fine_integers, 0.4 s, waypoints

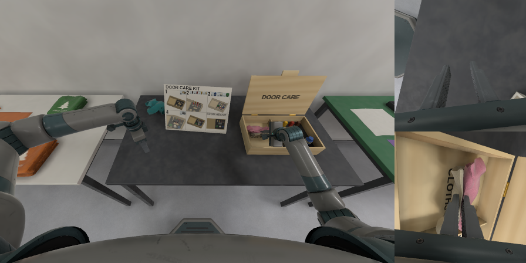R 657 -408 77, 63 0 -78, 78 0 63, 6. L 521 273 137, -1 0 -100, 87 50 -1, 39. Base. Head 0 52. Camera 130 0 770, 61 0 -79, 0 -100 0
65740,-40802,7697,18265,18267,6472,643,52101,27318,13712,-15714,-27059,53,3876,0,0,0,1,9059

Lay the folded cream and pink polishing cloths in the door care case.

64768,-40817,5147,17938,17802,6875,588,52101,27317,13706,-15771,-27095,3,3876,0,-3,5,31,9060
